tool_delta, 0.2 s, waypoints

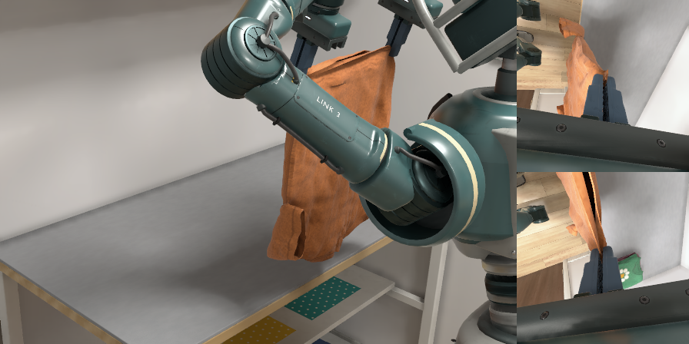R 277 288 1410, -23 95 20, -70 -30 64, 3. L 77 289 1187, -23 95 20, -70 -31 64, 3. Base. Camera 1545, 1 37 93, 100 -4 0

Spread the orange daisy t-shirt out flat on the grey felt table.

R500500500500500500497 L500500500500500500499
